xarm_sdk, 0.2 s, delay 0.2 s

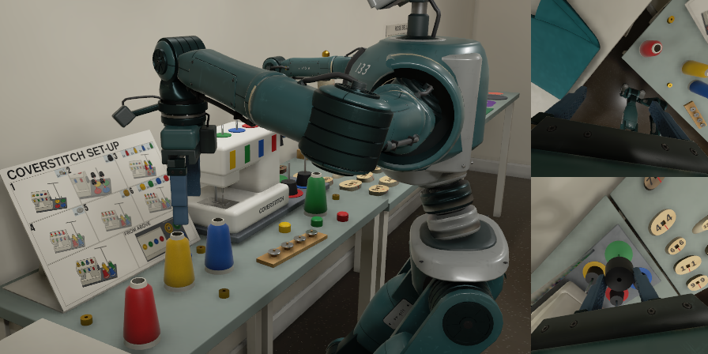R 415 -644 166, 0 0 -100, -72 -69 0, 47. L 356 356 297, 0 -1 -100, 17 -99 1, 110. Base. Camera 69 1170 599, 19 -94 -30, -98 -20 0
right.set_servo_cartesian([415.4, -644.1, 165.6, 180.0, -0.2, -46.3])
right.set_gripper_position(365)
left.set_servo_cartesian([356.2, 356.1, 297.3, 179.6, 0.3, 9.5])
left.set_gripper_position(850)
base.move(0.0, 0.0, 0.0)

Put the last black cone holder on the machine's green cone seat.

right.set_servo_cartesian([416.2, -643.1, 159.1, 179.9, -0.4, -46.3])
right.set_gripper_position(313)
left.set_servo_cartesian([356.1, 356.2, 297.3, 179.6, 0.3, 9.5])
base.move(0.1, 0.1, 0.0)
